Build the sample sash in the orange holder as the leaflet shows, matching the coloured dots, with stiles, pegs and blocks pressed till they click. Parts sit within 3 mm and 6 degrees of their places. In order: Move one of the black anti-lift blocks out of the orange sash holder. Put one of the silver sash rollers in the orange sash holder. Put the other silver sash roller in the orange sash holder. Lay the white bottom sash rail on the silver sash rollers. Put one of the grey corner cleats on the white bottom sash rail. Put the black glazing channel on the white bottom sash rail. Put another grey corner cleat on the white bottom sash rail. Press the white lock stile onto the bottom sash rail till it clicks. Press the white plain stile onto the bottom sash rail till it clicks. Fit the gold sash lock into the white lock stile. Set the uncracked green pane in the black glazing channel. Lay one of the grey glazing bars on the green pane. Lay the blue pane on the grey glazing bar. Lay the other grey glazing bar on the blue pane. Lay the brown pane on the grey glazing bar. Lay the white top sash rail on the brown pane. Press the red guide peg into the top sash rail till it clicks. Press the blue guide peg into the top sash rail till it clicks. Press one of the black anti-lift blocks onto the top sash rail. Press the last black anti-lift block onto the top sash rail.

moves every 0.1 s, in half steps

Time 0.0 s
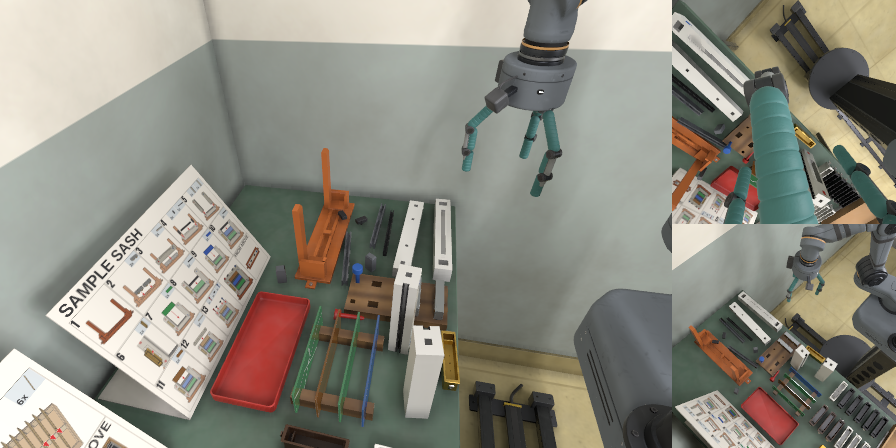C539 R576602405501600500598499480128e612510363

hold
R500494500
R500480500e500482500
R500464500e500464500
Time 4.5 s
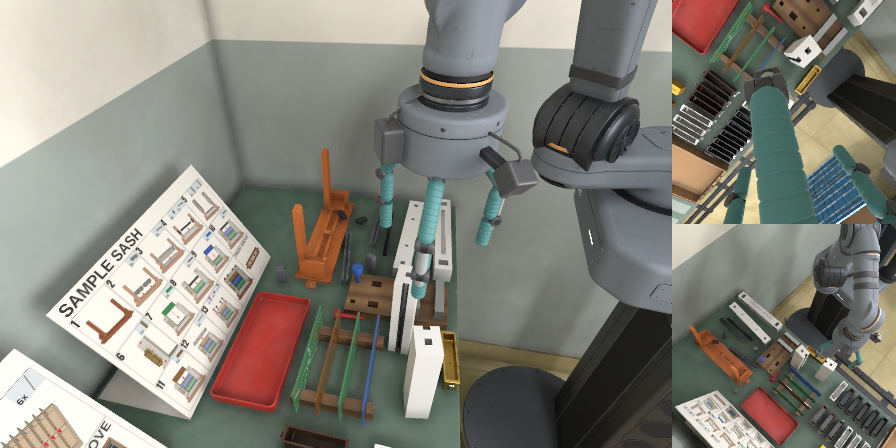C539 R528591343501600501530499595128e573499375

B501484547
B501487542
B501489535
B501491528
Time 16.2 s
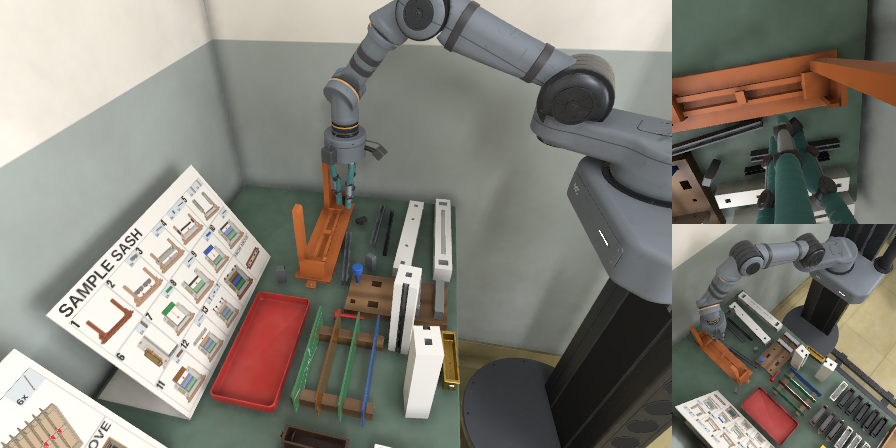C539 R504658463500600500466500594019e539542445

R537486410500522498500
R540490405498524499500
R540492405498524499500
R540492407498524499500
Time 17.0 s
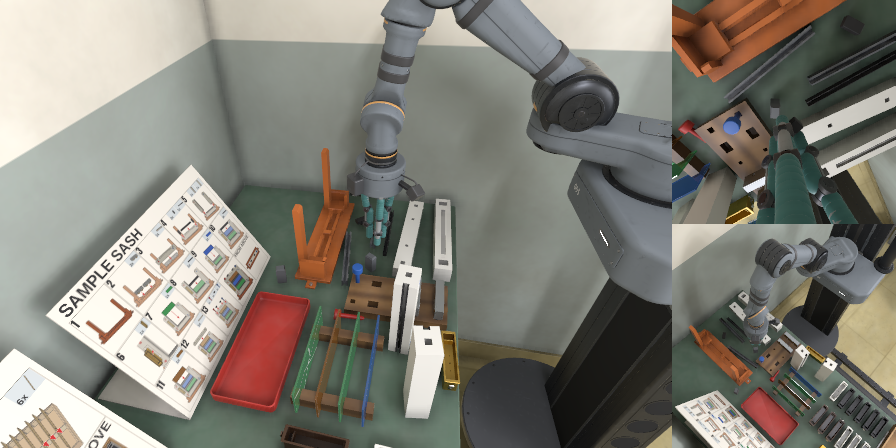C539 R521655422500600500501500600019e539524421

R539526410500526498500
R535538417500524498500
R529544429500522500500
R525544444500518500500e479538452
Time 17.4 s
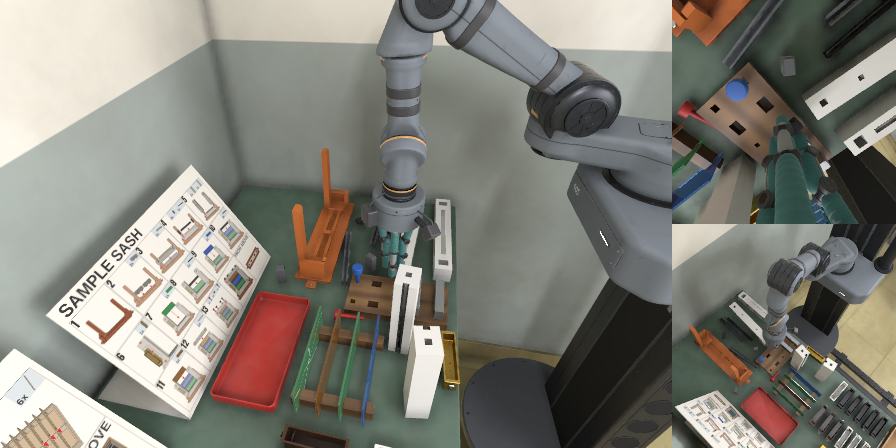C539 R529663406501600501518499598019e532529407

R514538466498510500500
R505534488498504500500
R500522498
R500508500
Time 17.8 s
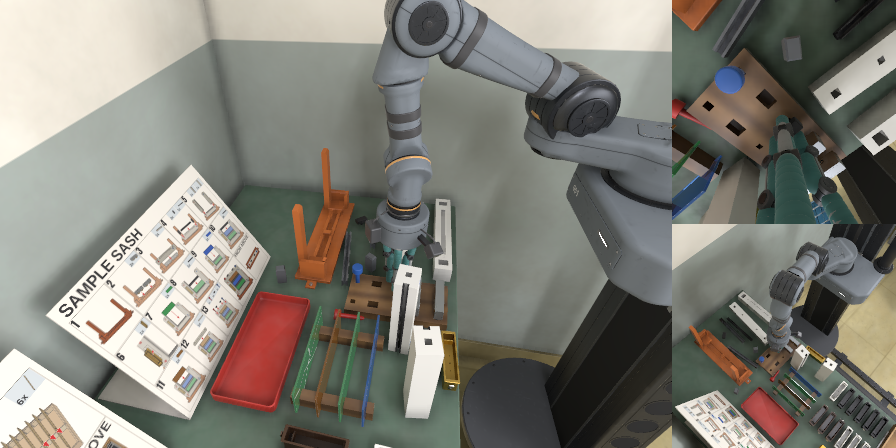C539 R530669403501600500521500598019e529536402

hold
hold
hold
hold
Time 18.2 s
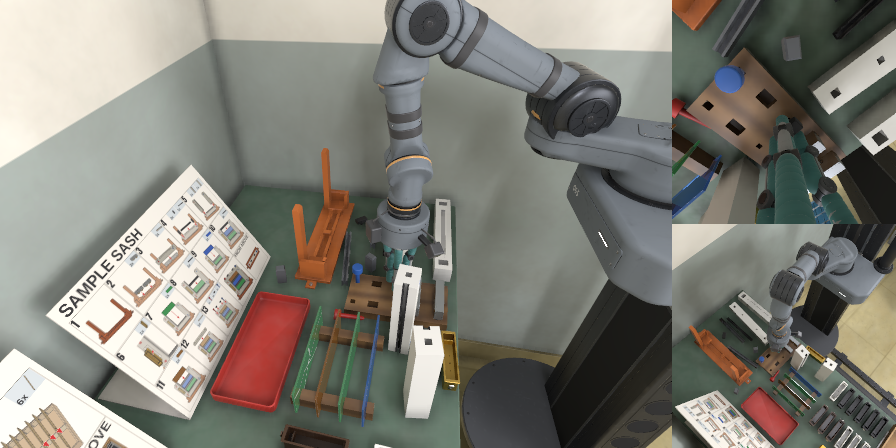C539 R530669403501600500521500598019e529535402

hold
hold
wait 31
R500504500
R500508500
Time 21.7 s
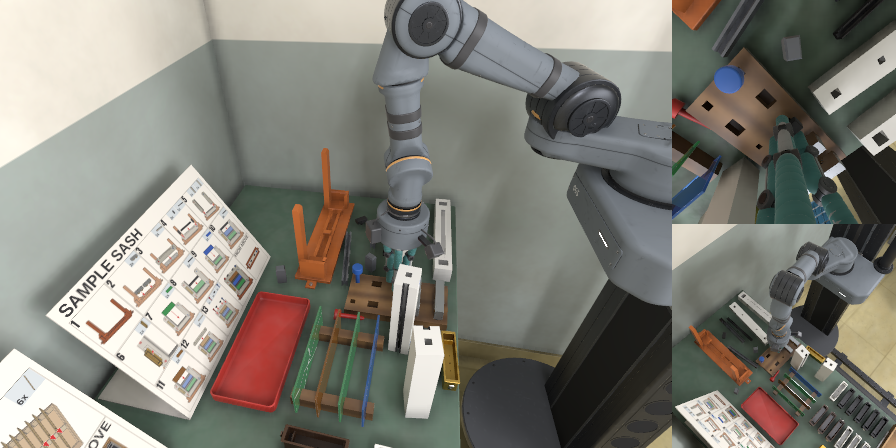C539 R530669403501600500521500598019e529536402

R500510500
R500508500
R500508500
R500508500
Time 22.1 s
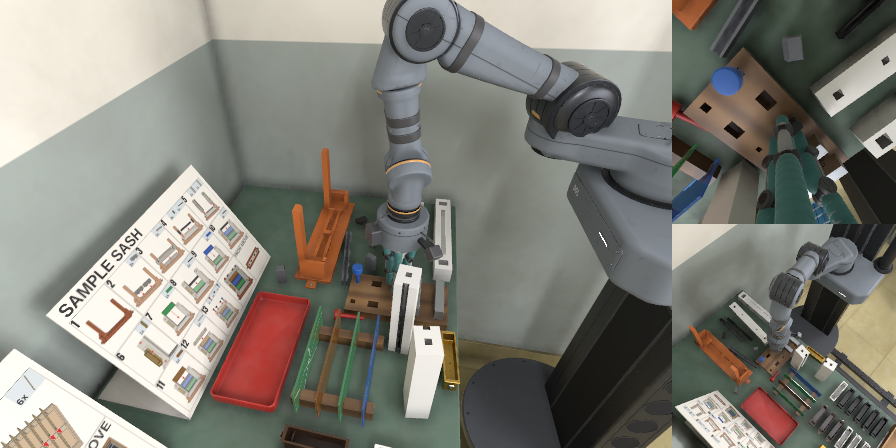C539 R530671403500600500521500598019e528537402

hold
hold
hold
R502508500
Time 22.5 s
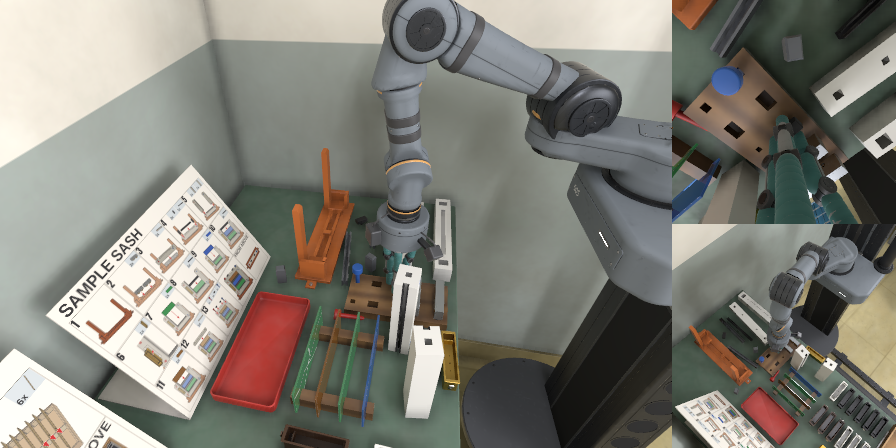C539 R530671403500600500521500598019e528537402

hold
hold
R500508500
hold
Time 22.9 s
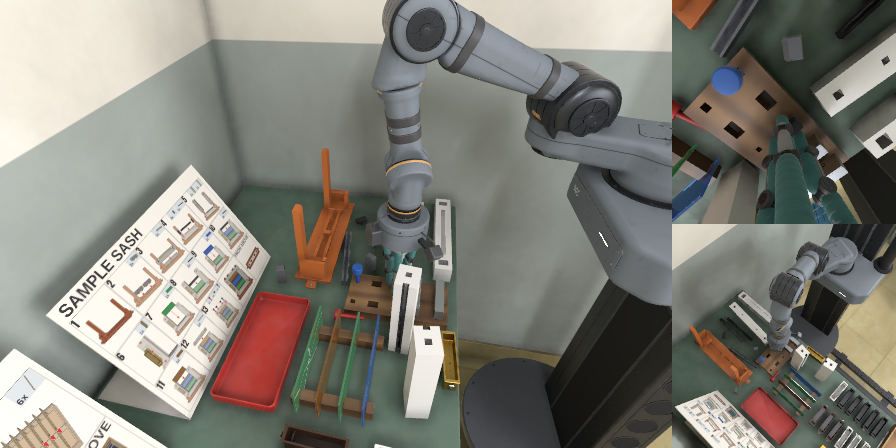C539 R530671403500600500521500598019e528537402

hold
hold
R502508500
hold
R502508501
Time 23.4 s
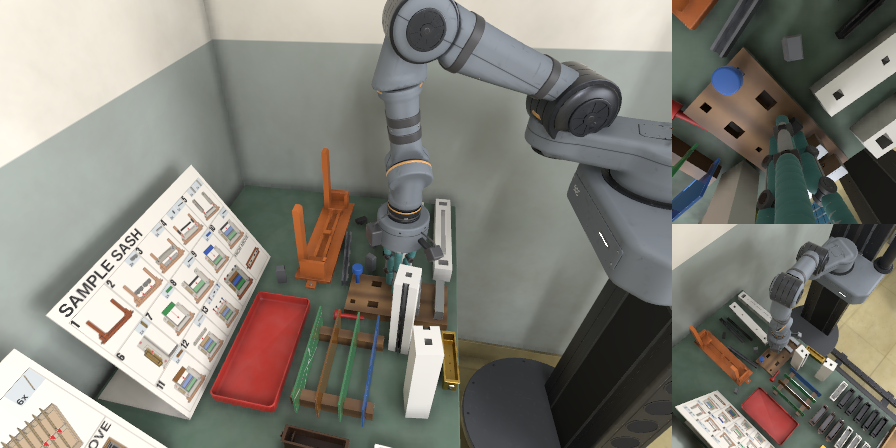C539 R530671403500600500521500598019e528537402

R500508502
R500508502500502498500
R498508500
hold
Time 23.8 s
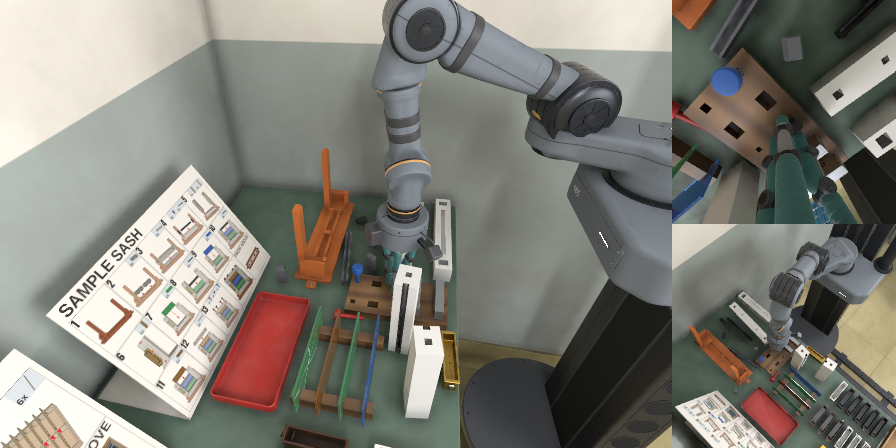C539 R530671403501600500522500598019e528537402

R498508499
R500508498
hold
R501508498
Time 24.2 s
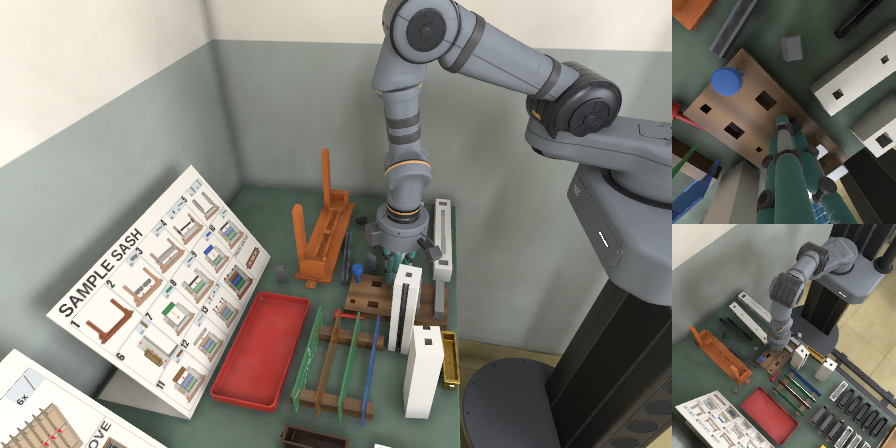C539 R530671403501600501522499598019e528537402

R502508500
hold
hold
hold
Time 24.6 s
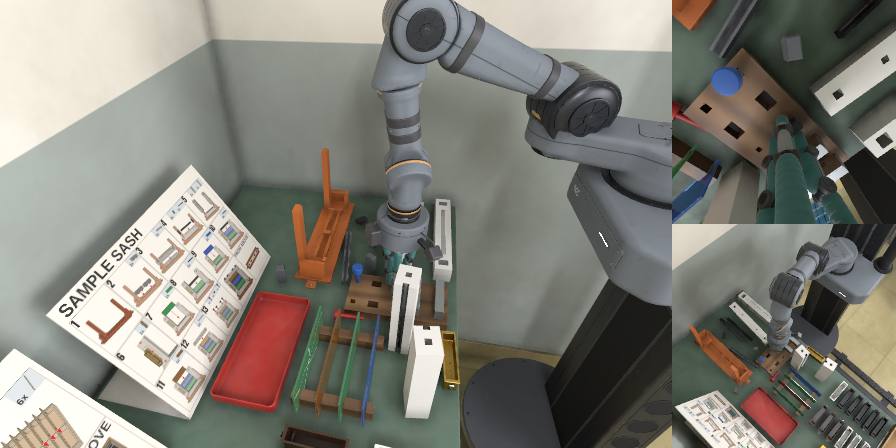C539 R530671403500600500522500598019e528537402

hold
R502508501
R504508501
R503508503
R501508504
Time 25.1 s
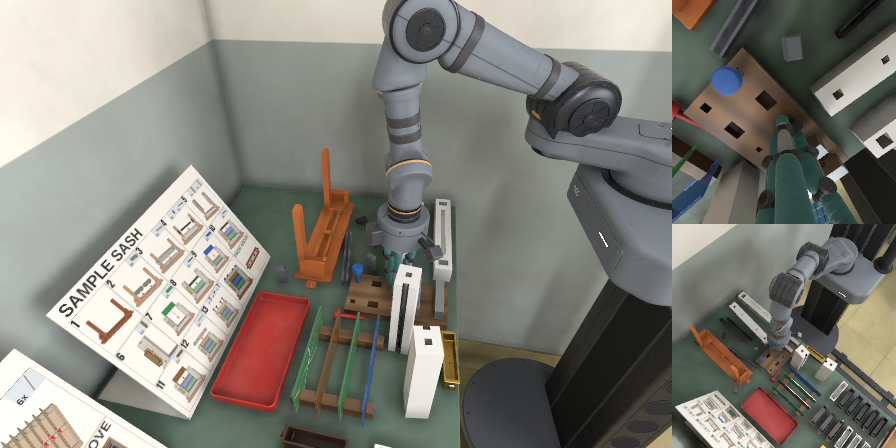C539 R530671403500600500522500598019e528537402

R499508502
R498508500
R498508499
R497508497
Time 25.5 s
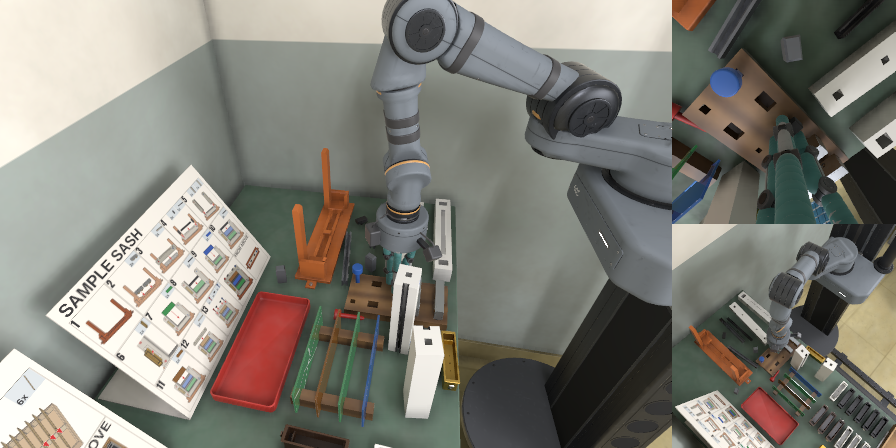C539 R530671403501600500522499598019e527538402

R499504494
R500502494
R503502495
R503502497
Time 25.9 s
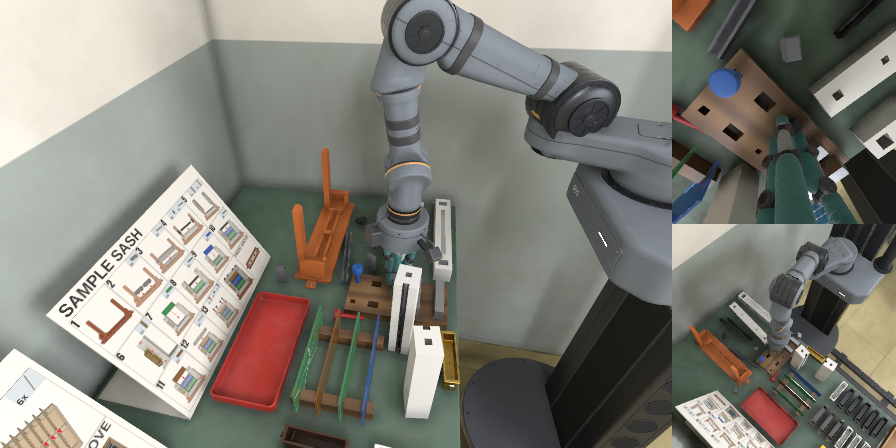C539 R530671403501600501522499597019e527538402

R501502498
R500502498
hold
hold
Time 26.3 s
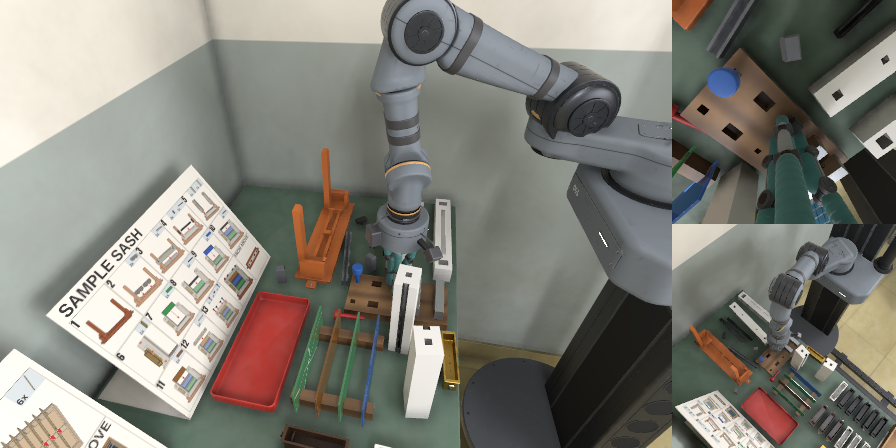C539 R530671403501600500522499598019e527538402

hold
R497508497
R497512497
R499510496
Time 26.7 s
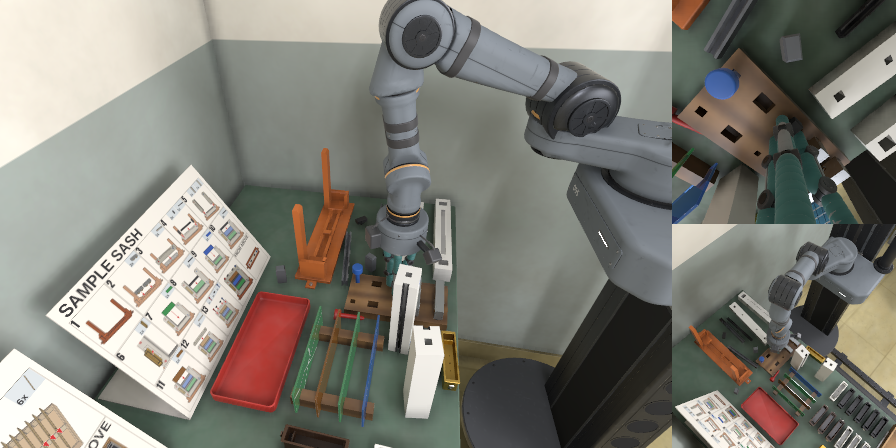C539 R530673403501600500522499597019e527539402

hold
hold
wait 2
R498502499500498500514
hold
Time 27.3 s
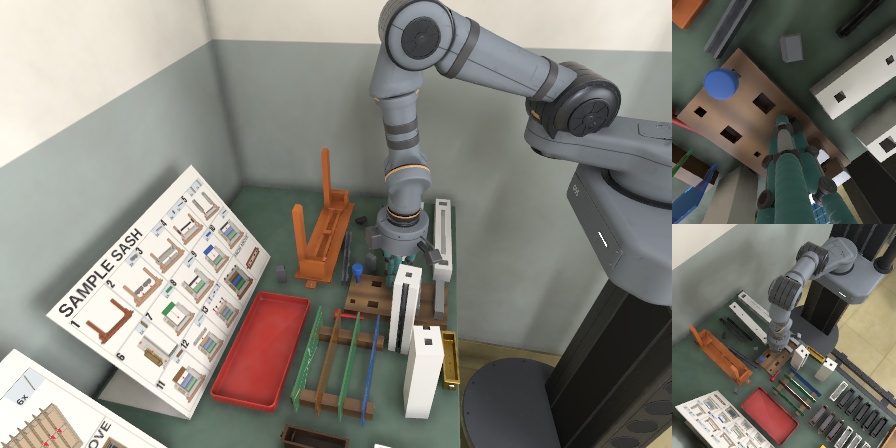C539 R530673403501600501522499598019e527540402

R500500498498500500500
R500500498
R500500500
hold
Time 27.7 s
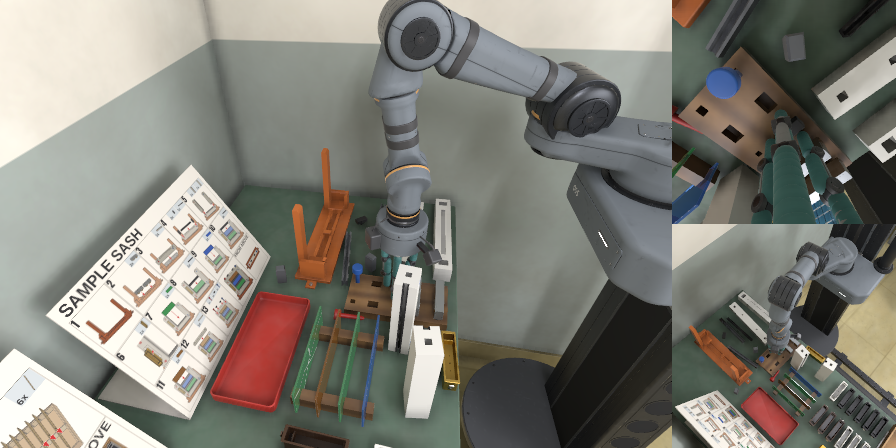C539 R530673403501600500522500598033e526540402

hold
hold
R500472500
R502446500
R505440497500494500500
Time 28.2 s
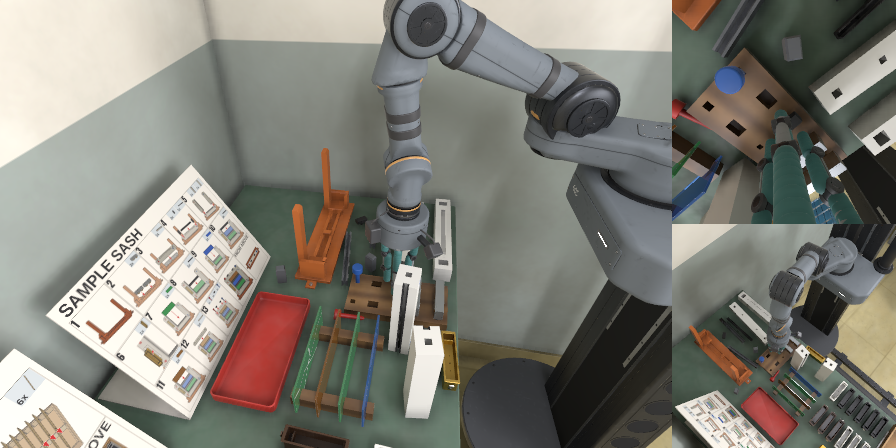C539 R530668403501600500522500598033e529534402

R511452493500486500500
R517472487500476500500
R525492483502468500516
R528500481501464498500
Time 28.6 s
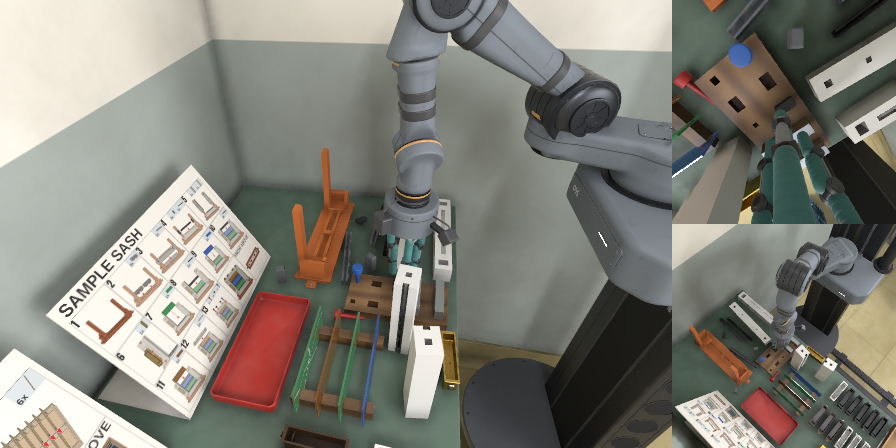C539 R534661400500600500506500600034e534527400

R526500481500464498500
R526500481500464500500
R527500483500466500500
R521500484500472500500
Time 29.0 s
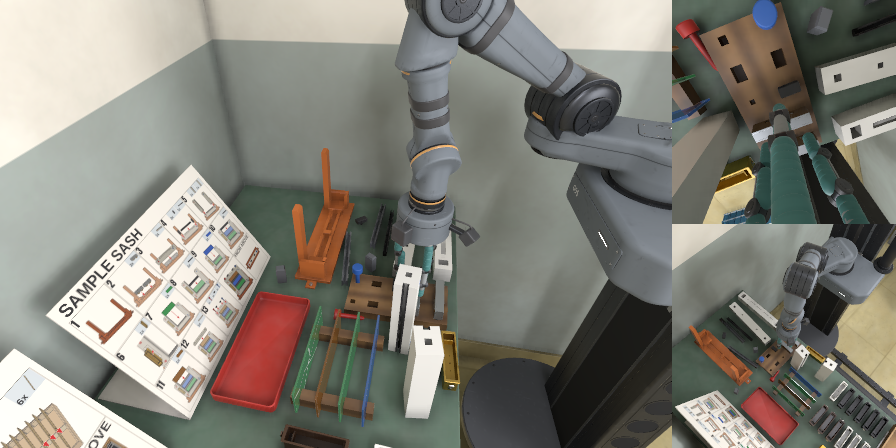C539 R539661396500600501479500598049e535528395

R515502488500480498500
R509502496500488498500
R502500500
hold
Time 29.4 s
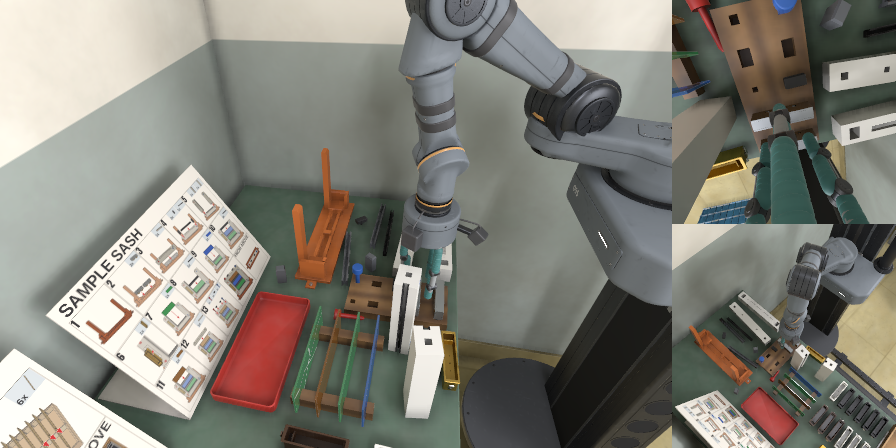C539 R541661395501600500469500595049e535528393

hold
R500522502
R501544506498500500500e483546504
R501548504e486550503
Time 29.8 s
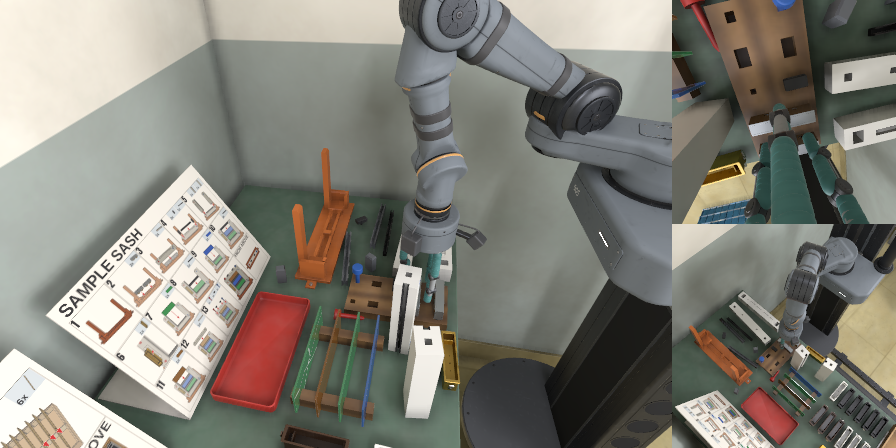C539 R541665395501600500469500595049e533533393

R501540504e494540501
R500522500
R500506498
hold
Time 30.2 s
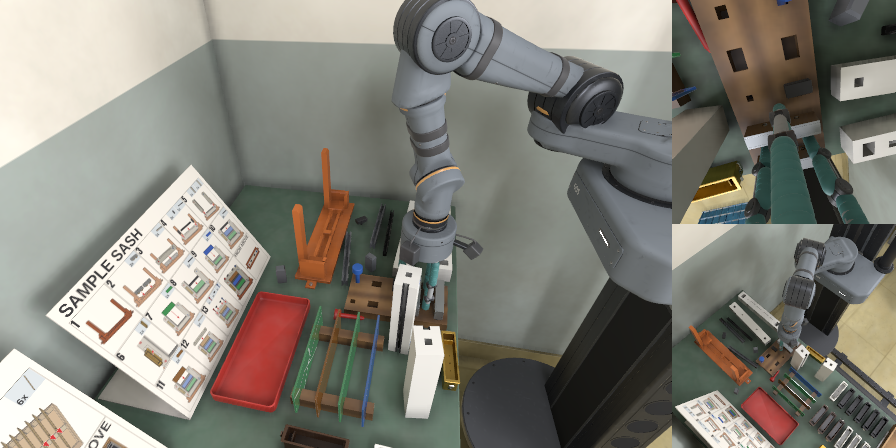C539 R542671396501600500469501595049e532538393

R500500500500500500460
R500500500500500500460
R500500500500502500460
R500500500500500500460
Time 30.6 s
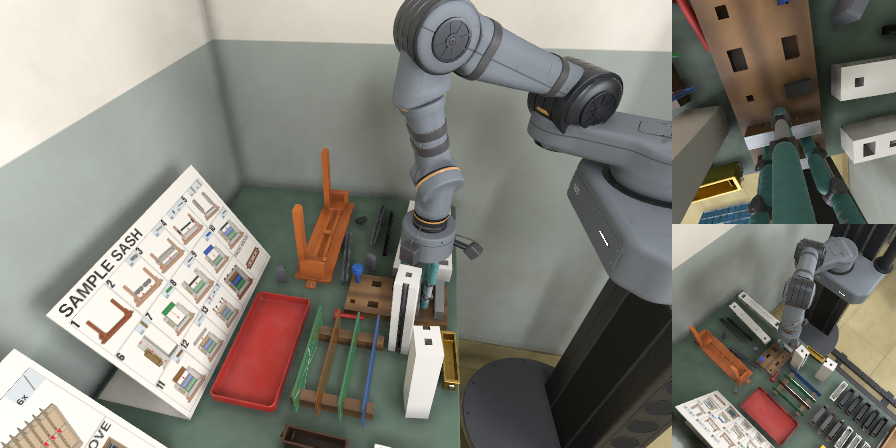C539 R542671396501600500470501595035e532538393

R500500500500500500465
hold
hold
hold
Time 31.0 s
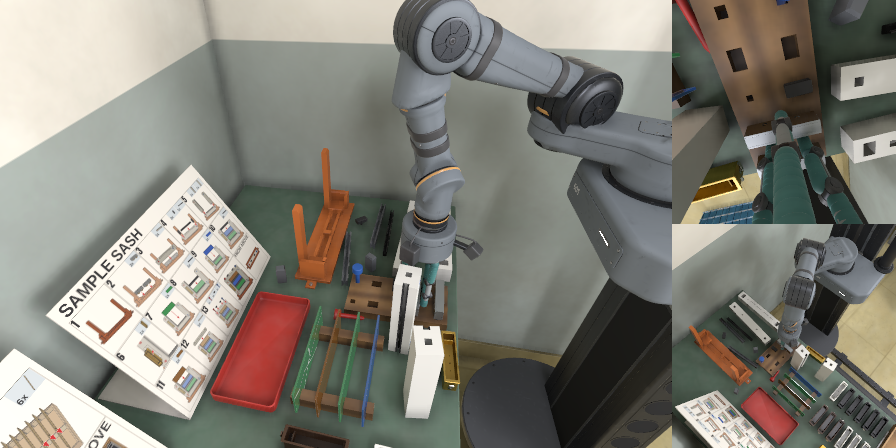C539 R542671396501600500470501595031e532538393

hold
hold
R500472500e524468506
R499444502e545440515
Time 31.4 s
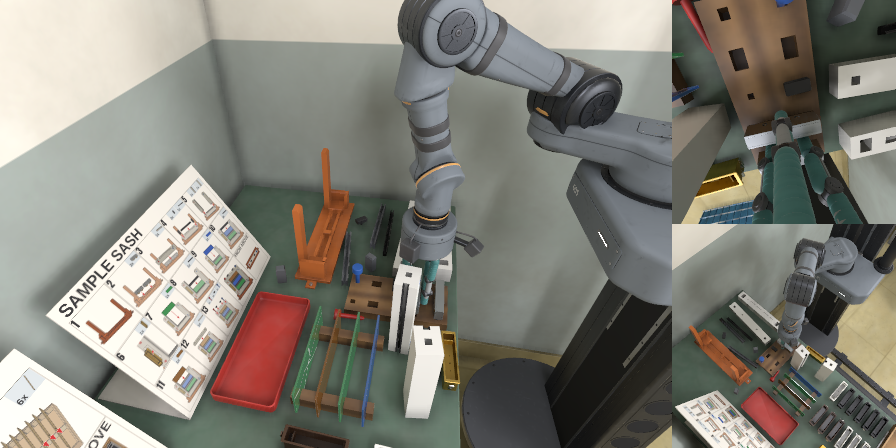C539 R541667396501600500470501595030e534536393

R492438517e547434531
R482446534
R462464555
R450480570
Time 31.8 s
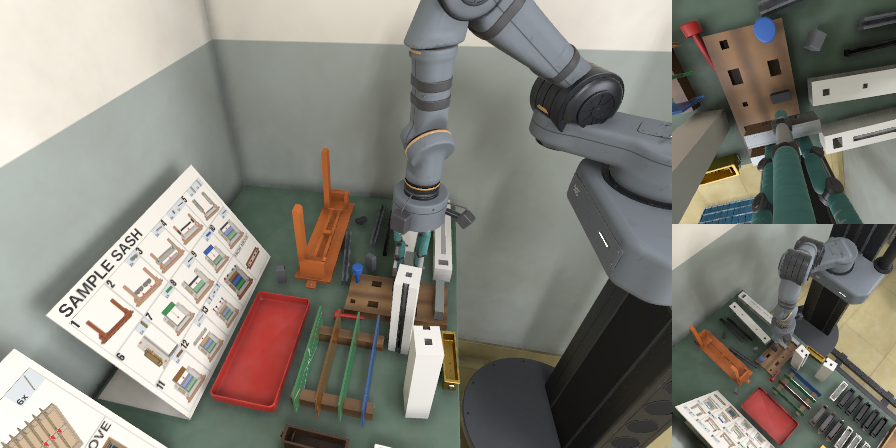C539 R536657404501600499470501595032e541525403

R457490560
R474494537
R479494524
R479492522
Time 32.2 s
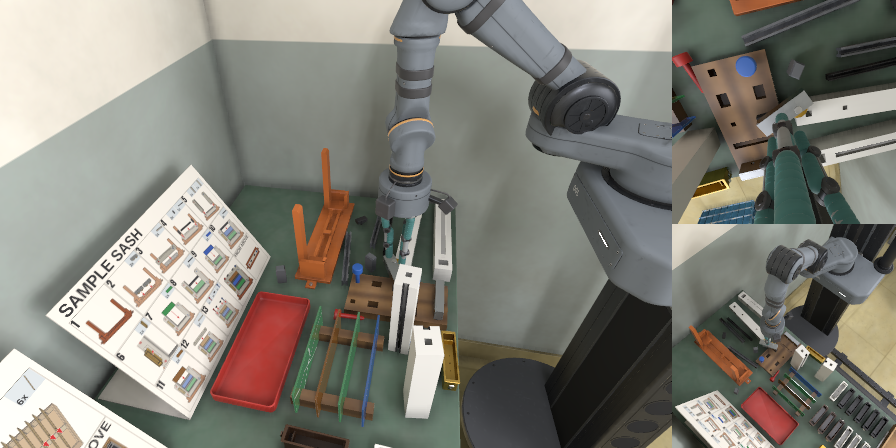C539 R531657412501600500470501595020e538524411

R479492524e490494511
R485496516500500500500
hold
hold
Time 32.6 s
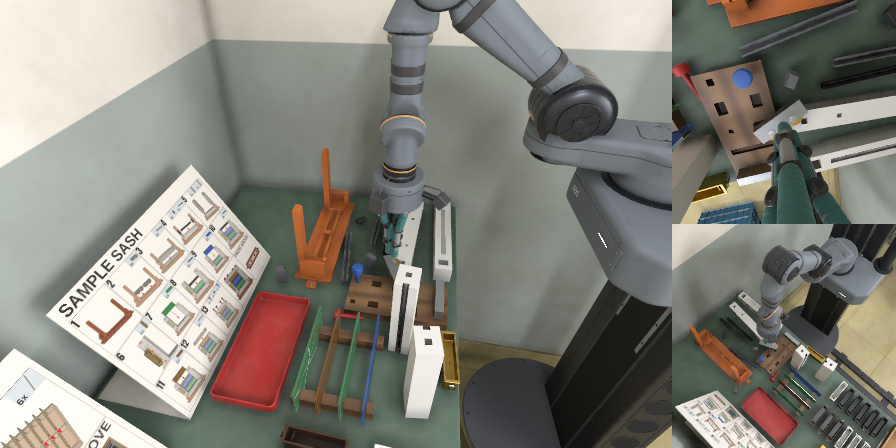C539 R529656415501600500469500595002e536523413

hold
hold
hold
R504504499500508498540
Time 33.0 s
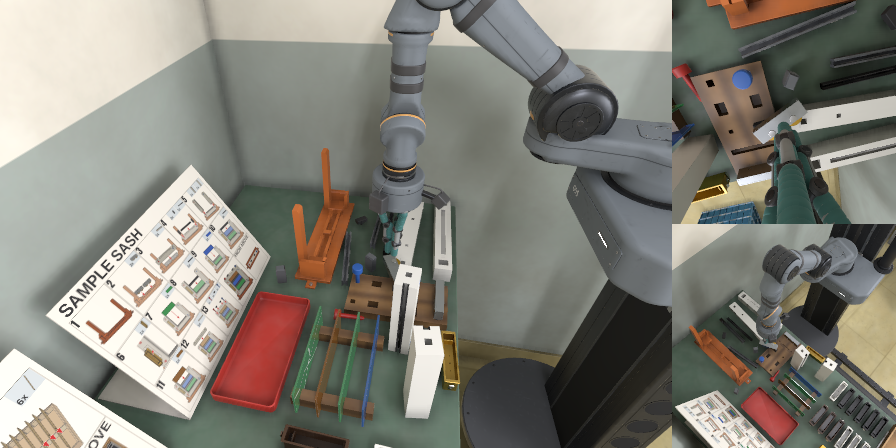C539 R528656415501600500470500595002e536523413

R510508499501518496540
R512510499500528494540e503512505
R512512499502532493540e504514501
R515512500502532493540e499514502
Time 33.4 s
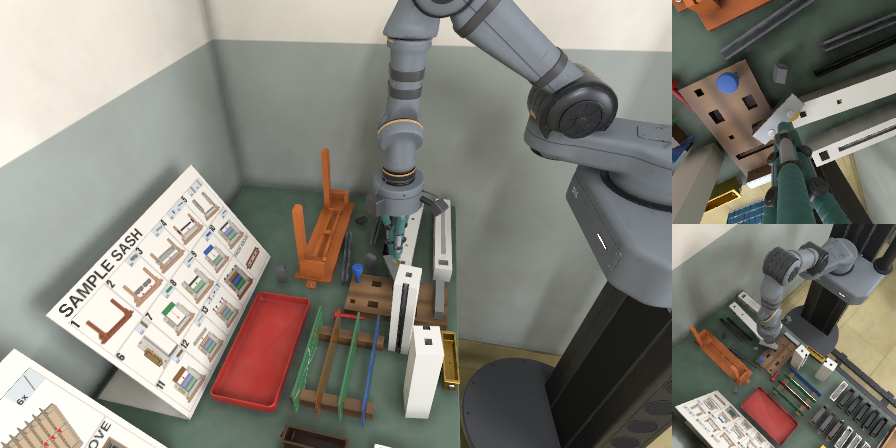C539 R531658415506600501490500600004e537525413

R516514500502532493540e492514502
R516516498500534492540
R512514499500532494540
R514512499500532494540
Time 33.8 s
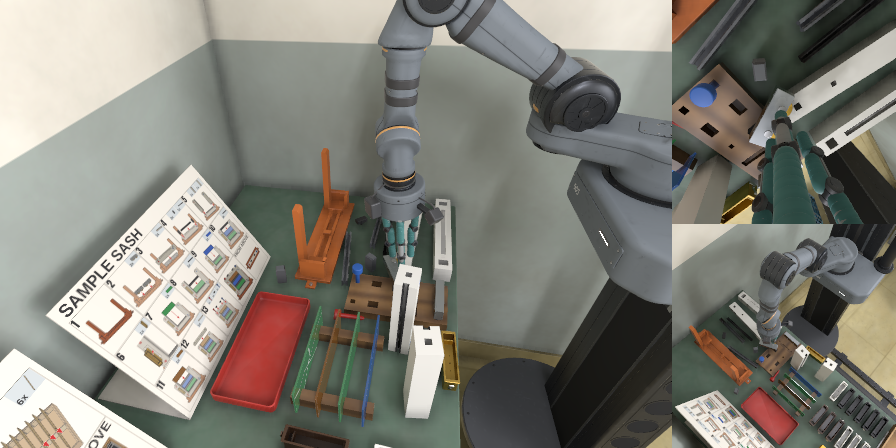C539 R534661415511599500515499599036e534529414

R512510499500530494540
R510508499500524494540
R508506500501518496540
R504504501501510498540
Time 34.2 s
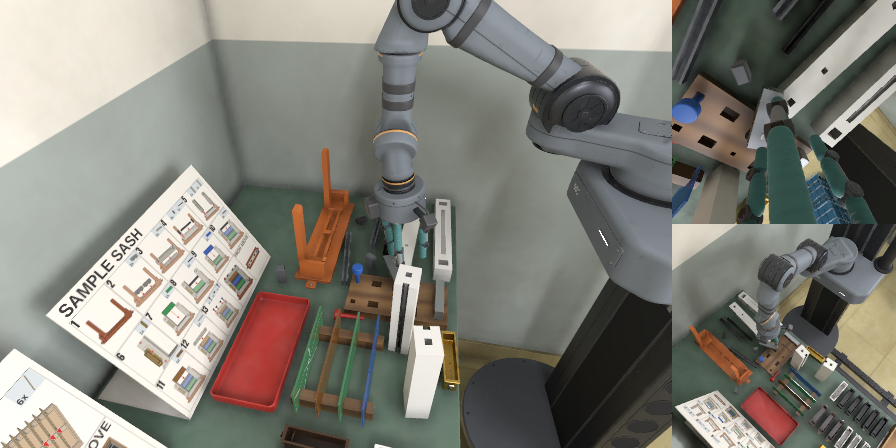C539 R536663415515599498531497595072e533531415

R502502500500502500540
R500500500500500500540
R500500500500500500536
R500500500
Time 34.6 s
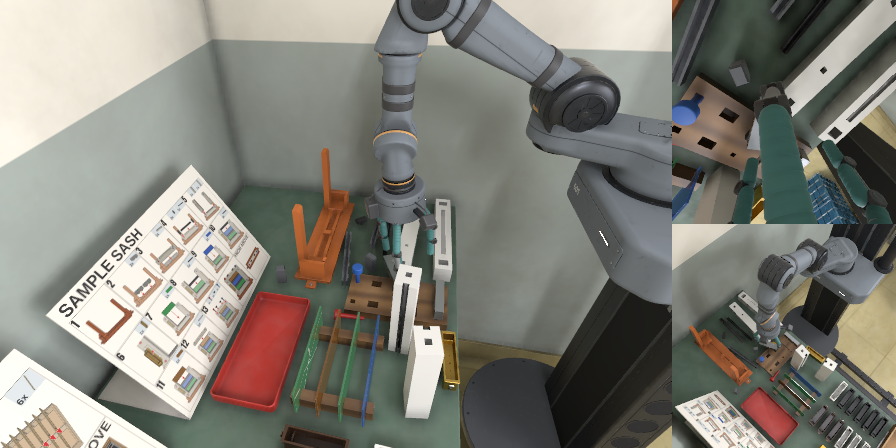C539 R536663415515599498531497595108e533531415

hold
hold
R502516500
R504530501502500501500
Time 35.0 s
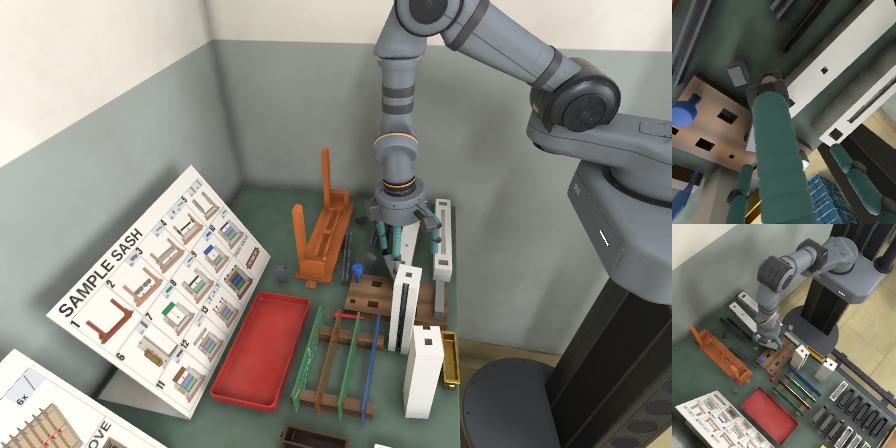C539 R537665415515599498531497595121e532532415

R504534501
R504530499
R502518500
hold
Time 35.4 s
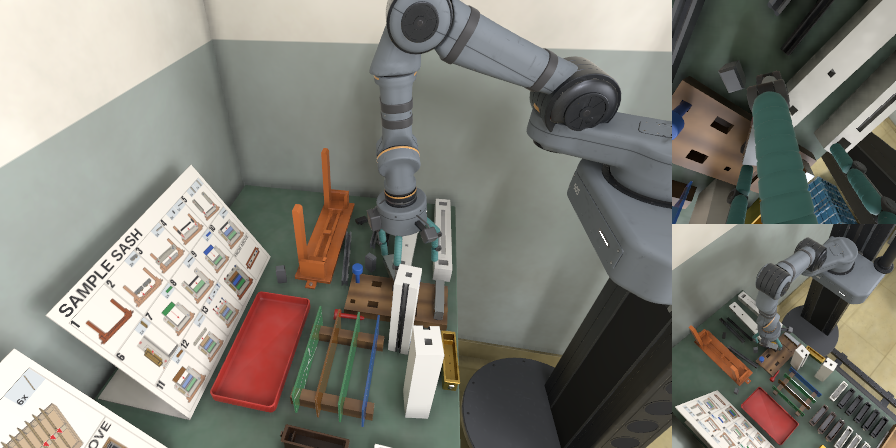C539 R537670415514599499531496595122e530538415

hold
R502500500500500500460
R500500500500500500460
R500500500500500500460
R500500500500500500460
